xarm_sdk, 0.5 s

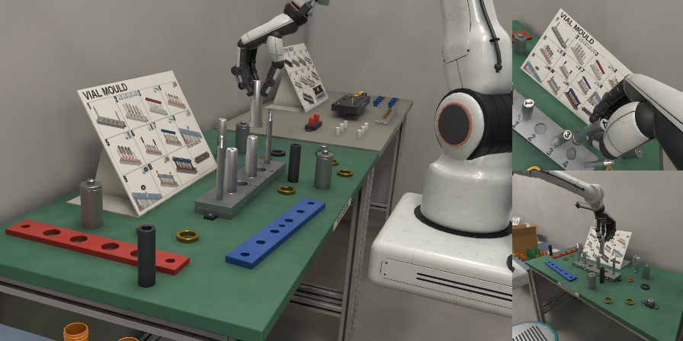R 601 -282 254, 0 1 -100, 98 21 0, 16, tips 22 48 175, 30 83 177, 6 88 179, -18 81 172, -39 83 155. Base. Camera 31 1015 480, 38 -88 -30, -91 -41 5
arm.set_servo_cartesian([601.2, -282.0, 253.9, -179.9, -0.7, 102.2])
arm.set_gripper_position(103)
arm.move_thumb(21.9, 48.1, 175.3)
arm.move_index(29.6, 83.5, 177.2)
arm.move_middle(5.8, 88.2, 178.7)
arm.move_ring(-17.8, 80.6, 172.4)
arm.move_little(-39.3, 83.4, 154.6)
base.move(0.0, 0.0, 0.0)

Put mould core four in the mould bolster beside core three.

arm.set_servo_cartesian([598.7, -322.3, 164.3, -179.9, -0.3, 103.8])
arm.set_gripper_position(11)
arm.move_thumb(24.8, 79.4, 162.5)
arm.move_index(28.8, 66.0, 170.4)
arm.move_middle(6.8, 71.2, 171.7)
